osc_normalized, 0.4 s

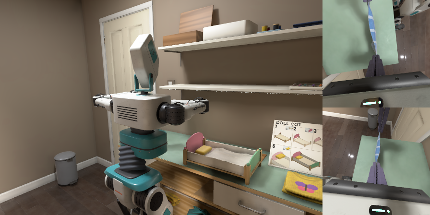R 378 245 176, 1 61 -79, 100 -1 0, 3. L 381 439 174, 0 -9 -100, -100 1 0, 2. Base. Camera -713 -831 610, 73 66 -18, 66 -75 -4

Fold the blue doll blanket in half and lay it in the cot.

[-0.274, -0.360, 0.281, 0.000, 0.000, 0.000, 0.92, -0.275, -0.371, 0.283, 0.000, 0.000, 0.000, 1.00, 0.000, 0.000, 0.000]
